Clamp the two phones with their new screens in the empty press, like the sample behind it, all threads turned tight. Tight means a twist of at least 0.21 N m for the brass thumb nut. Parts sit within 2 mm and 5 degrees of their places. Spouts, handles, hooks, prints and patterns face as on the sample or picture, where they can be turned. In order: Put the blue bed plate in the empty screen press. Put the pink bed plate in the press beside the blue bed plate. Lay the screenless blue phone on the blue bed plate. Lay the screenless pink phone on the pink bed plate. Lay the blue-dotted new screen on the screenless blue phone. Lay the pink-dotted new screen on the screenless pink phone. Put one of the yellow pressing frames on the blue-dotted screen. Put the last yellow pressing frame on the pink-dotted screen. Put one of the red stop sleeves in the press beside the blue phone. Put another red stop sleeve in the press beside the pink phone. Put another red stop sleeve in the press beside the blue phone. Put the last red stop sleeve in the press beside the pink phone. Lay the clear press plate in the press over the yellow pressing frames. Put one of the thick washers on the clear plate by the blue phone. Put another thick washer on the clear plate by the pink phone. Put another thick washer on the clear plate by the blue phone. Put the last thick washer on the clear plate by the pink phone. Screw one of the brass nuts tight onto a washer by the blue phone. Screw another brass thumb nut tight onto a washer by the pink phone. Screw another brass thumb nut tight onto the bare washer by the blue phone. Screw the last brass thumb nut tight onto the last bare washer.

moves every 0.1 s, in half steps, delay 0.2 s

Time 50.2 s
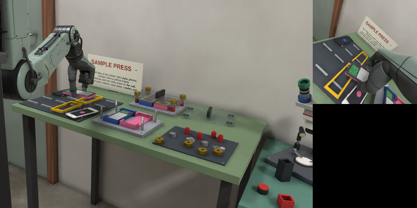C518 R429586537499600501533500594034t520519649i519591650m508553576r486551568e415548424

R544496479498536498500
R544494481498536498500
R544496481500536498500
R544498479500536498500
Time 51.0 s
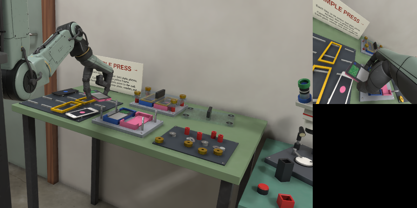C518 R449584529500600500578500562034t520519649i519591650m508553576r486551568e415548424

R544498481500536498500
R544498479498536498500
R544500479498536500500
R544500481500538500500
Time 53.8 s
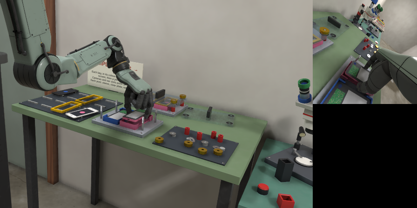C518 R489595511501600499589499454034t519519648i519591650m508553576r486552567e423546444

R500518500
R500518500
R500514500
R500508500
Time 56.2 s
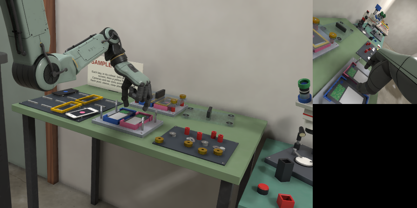C518 R485587515500600500595500469038t520517648i519596650m508552586r486550575e422547442

R461492534502464500500
R461494534500464500500m500500501
R463494534502464500500
R461496534502464500500
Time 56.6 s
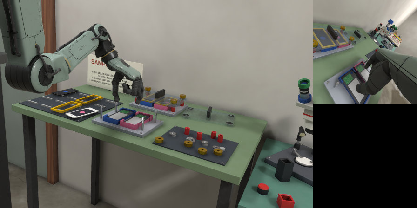C518 R476585523501600500600499498040t519515648i519596650m508553589r486548579e419547439

R461496534502462500500
R461496534502462500500
R463498534502464500500
R461500534502464500500
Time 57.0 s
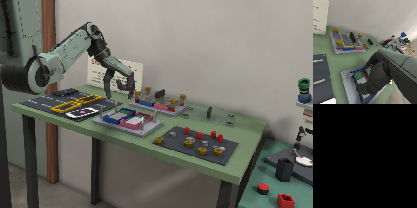C518 R469584529501600501597499523040t519515648i519596650m508553589r486548579e418547437

R461500534502464500500
R463502534502464500500
R463502534502464500500
R461502532502464500500
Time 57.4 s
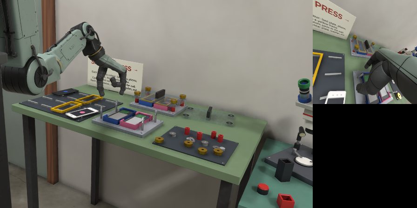C518 R460584537501600502587498549040t519515648i519596650m508553589r486548579e417548436

R461502534502464500500
R461504534502464500500
R461504534502464500500
R463506534502464500500
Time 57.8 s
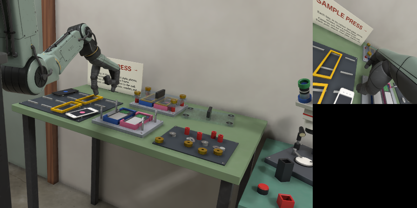C518 R451584545502600503570497572040t519515648i519596650m508553589r486548579e417548436

R463506534502464498500
R461504534500464498500
R461506534500464500500
R461506534502462500500
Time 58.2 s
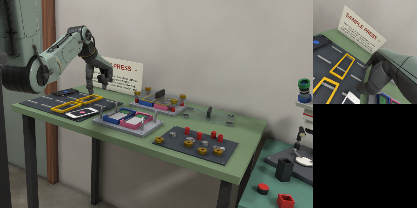C518 R441586553503600504544496590040t519515648i519596650m508553590r486548579e417547439

R463506534502462500500
R463506534502464500500
R461508532500464498500
R461506534500464498500
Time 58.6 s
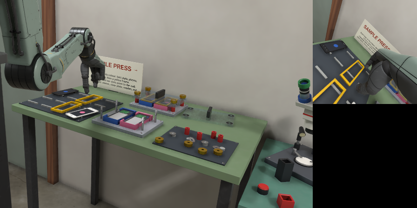C518 R434587560502600505519495598040t519515648i519596650m508553590r486548579e418547443

R463506534500464500500
R463506534502464500500
R463506534502464498500
R461506534500464498500
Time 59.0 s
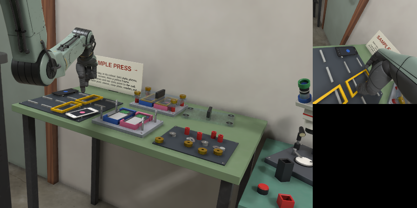C518 R424589569503600506487495599040t519515648i519596650m508553590r486548579e419545452

R461506534500464500500
R461506534500464498500
R463506534500464498500
R463506534500464498500
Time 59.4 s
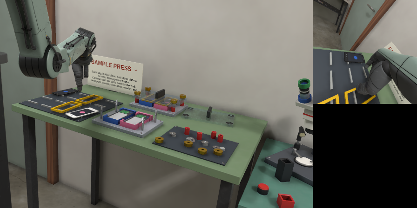C518 R416590576503600506463495593040t519515648i519596650m508553590r486548579e420542459

R461506534500464498500
R461506534500464498500
R461506534502464498500
R461506532502464498500
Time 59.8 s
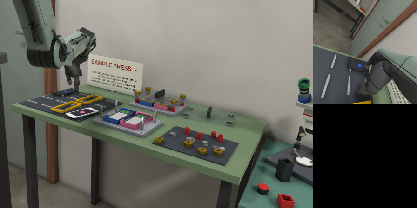C518 R408592583504600507439497579040t519515648i519596650m508553590r486548579e420537471

R465506532500466498500
R473508525500474500500
R480510516500482500500
R489508509500490500500
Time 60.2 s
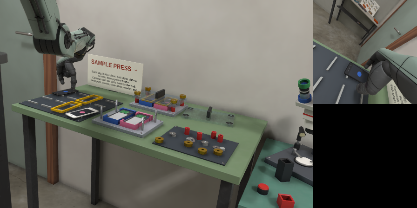C518 R399594591504600508419498558040t519515648i519596650m508553590r486548579e419527488

R496502504500496500500
hold
hold
hold
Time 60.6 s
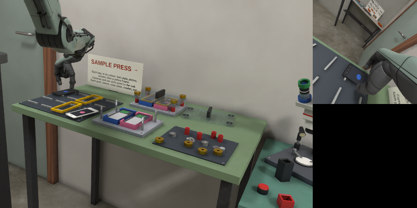C518 R397595592504600508416499554040t519515648i519596650m508553590r486548579e419525491

hold
R500500500
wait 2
R500512500
R498524500
R498528500500502500500
R500528500
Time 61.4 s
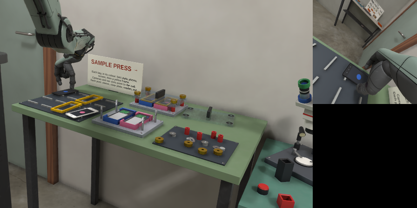C518 R397596592504600508416499554040t519515648i519596650m508553590r486548579e419525491

R500522500
R500514500
R500508500
hold
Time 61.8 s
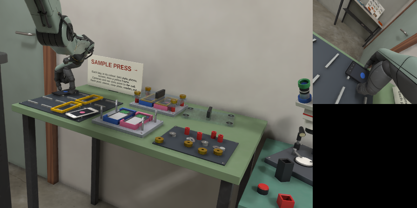C518 R397602592504600508416499555040t519515648i519596650m508553590r486548579e419523493

hold
Rt500502500i500498500
Rt500505500i500495500
hold
Rt500505500i501495500
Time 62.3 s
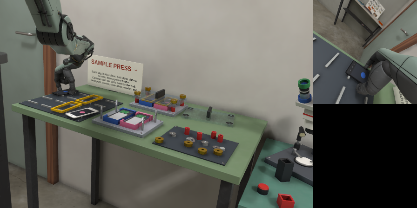C518 R397603593504600508416499555040t520515648i519596650m508553590r486548579e419523493

Rt500505500i500495500
Rt501500500i500499500
Rt500503500i500497500m500500499r500501499
Rm500500497r500501497
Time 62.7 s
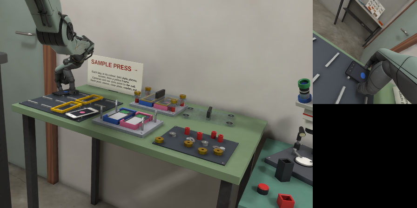C518 R397603592504600508416499555036t519517649i519591650m508552589r486548579e419523493

Rt500504500m500500496
Rt500505500m500500496r500500497
Ri500497500m500500497r500500498
Rr500500498
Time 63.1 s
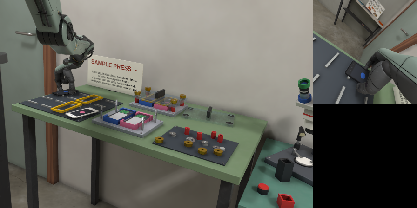C518 R397603592504600508416499555036t519517649i519591650m508553586r486549576e419523493

hold
R500502500
R500494500
R500484500
R500476500
R502474498
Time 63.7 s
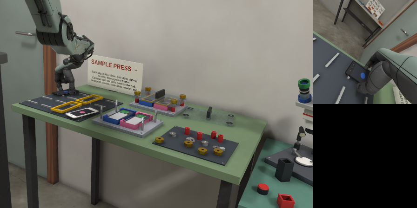C518 R397602592504600508416499555035t519518649i519591650m508553584r486549574e419524492

R504476496
R505478493
R511480489
R518482482
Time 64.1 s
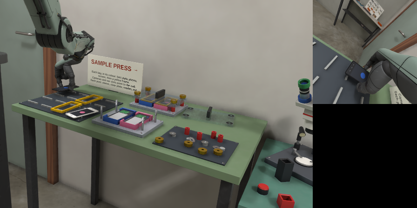C518 R397596592504600508416499555035t519518649i519591650m508553584r486549574e419526490

R531484468500498500500
R542486459
R547488453500498500500
R547490451
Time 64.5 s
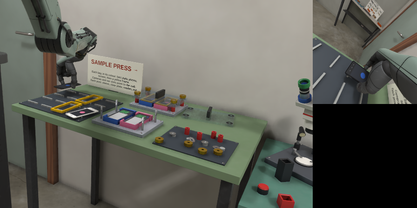C518 R403592587504600509416499554035t519518649i519591650m508553584r486549574e421531483

R547492453498498500500i501496499m500500499
R549494452
R549492452498498500500
R549492450498496500500
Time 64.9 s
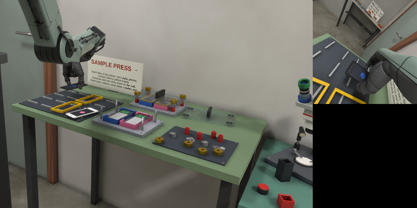C518 R412590577503600509415498553035t519518649i519591650m508553584r486549574e424535476

R549492452
R549492452498498498500
R547492453498498498500
R547492453
